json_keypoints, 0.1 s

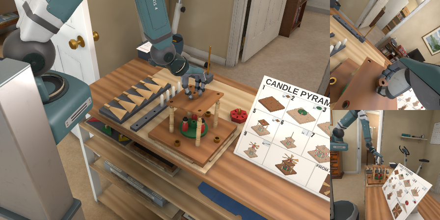R 438 -300 202, -1 -16 -99, 87 -49 7, 19, tips 15 29 125, 25 63 126, 7 63 125. Base. Camera -418 -545 843, 72 30 -63, 38 -92 -1
{"arm": {"points": [439.3, -280.9, 320.9, 420.6, -290.7, 201.1, 454.9, -309.8, 203.8], "thumb": [15.2, 28.5, 124.5], "index": [24.6, 63.1, 125.7], "middle": [6.6, 62.6, 125.4]}, "base": [0.0, 0.0, 0.000]}

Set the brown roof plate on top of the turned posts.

{"arm": {"points": [439.0, -281.6, 317.7, 426.7, -295.3, 198.5, 448.0, -307.2, 200.2], "thumb": [16.9, 43.5, 120.5], "index": [23.2, 55.6, 123.6], "middle": [6.1, 56.2, 123.4]}}
